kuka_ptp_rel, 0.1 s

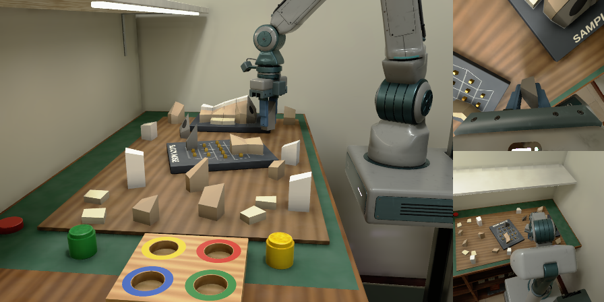R joints -53 12 -64 130 14 46 15, 404 -34 68, -1 -1 -100, -58 -82 1, 26. Torso joints 390. Base. Camera 371 1103 334, 13 -95 -30, -99 -13 0

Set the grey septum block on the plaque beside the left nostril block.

PTP_REL {A1 -1.70, A2 2.72, A3 0.76, A4 -2.70, A5 2.90, A6 1.51, A7 5.21}
GRIP(0.4)
